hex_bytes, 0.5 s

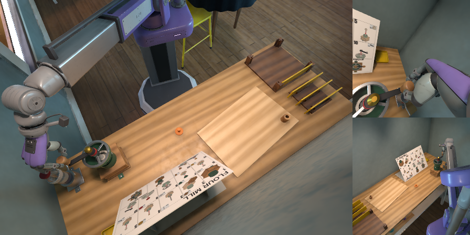R -424 559 116, 0 100 0, -27 0 -96, 20, tips 15 27 122, 24 61 123, 7 63 123, -8 28 64, -17 31 57. Base. Camera 843, -7 91 42, 100 8 0

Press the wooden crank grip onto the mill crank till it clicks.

8038008A3800800800F18800800800800800800800800800800800800800800800800800800
